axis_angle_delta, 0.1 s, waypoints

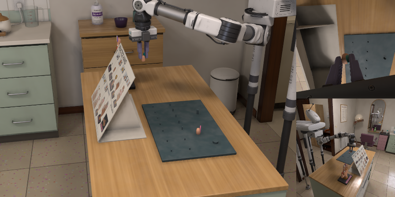R 786 -24 250, 0 0 -100, -100 -3 0, 16. Base. Camera 1308 1527 825, -30 -85 -43, -94 33 0

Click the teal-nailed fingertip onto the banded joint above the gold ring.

position: 0.7 -6.9 4.9; rotation: 0.00 0.00 1.00 37.3; gripper: 0.0
base: 0.0 0.0 0.0
